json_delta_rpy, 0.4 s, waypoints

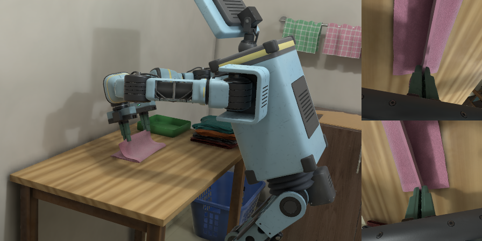R 533 -62 868, -36 14 -92, 93 -1 -37, 3. L 524 122 870, -37 10 -92, -93 0 37, 3. Base. Camera -375 1755 1461, 37 -89 -26, -91 -40 8

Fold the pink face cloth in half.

{"right": {"position": {"x": 12.3, "y": -1.9, "z": -15.0}, "rotation": {"roll": -0.1, "pitch": 1.8, "yaw": -0.1}}, "left": {"position": {"x": 11.5, "y": -0.1, "z": -15.3}, "rotation": {"roll": 0.2, "pitch": 1.6, "yaw": 0.1}, "grip": 0.01}, "base": {"forward": -0.2, "left": -0.2, "turn_left": 0.0}}
